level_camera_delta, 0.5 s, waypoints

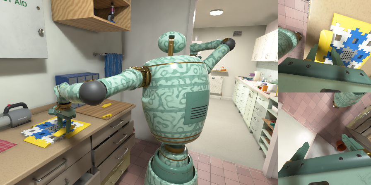R 481 117 1336, 0 100 0, -86 0 -51, 110. L -384 386 711, -10 99 6, -92 -11 37, 44. Base. Camera 445, 1 24 97, 100 -4 0

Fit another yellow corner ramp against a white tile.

R500500500 L483522455500499501493 B500500500
